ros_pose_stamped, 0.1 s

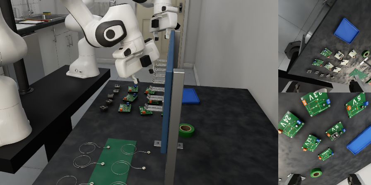R 545 -131 954, 33 6 -94, 54 81 24, 75. L 568 175 1050, 6 -33 -94, 65 -70 28, 80. Camera 720 -968 1274, -20 88 -42, 97 23 1
right_pose: {position: {x: 0.5454, y: -0.1312, z: 0.9538}, orientation: {x: 0.299, y: 0.939, z: 0.082, w: 0.149}}
right_gripper: {position: 0.0750}
left_pose: {position: {x: 0.5685, y: 0.1748, z: 1.0504}, orientation: {x: 0.922, y: 0.348, z: -0.032, w: 0.165}}
left_gripper: {position: 0.0800}

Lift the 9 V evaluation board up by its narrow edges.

right_pose: {position: {x: 0.5513, y: -0.0961, z: 0.9247}, orientation: {x: 0.153, y: 0.971, z: 0.045, w: 0.178}}
left_pose: {position: {x: 0.5676, y: 0.1684, z: 1.0542}, orientation: {x: 0.841, y: 0.508, z: -0.069, w: 0.173}}
